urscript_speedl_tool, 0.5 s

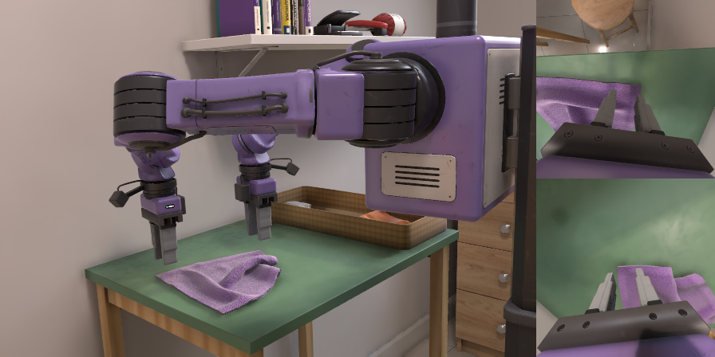R -37 351 1162, 1 100 1, 53 0 -85, 36. L -221 352 1034, 1 100 -1, -54 2 84, 34. Base. Camera 1185, -1 20 98, 100 5 0

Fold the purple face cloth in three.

speedl(in_tool([-0.007, -0.004, 0.008, -0.01, 0.01, -0.01]), a=5) # right
rq_move(157) # right
speedl(in_tool([0.001, 0.010, 0.008, 0.00, 0.00, 0.01]), a=5) # left
rq_move(164) # left
set_base([0.000, 0.000, 0.000])
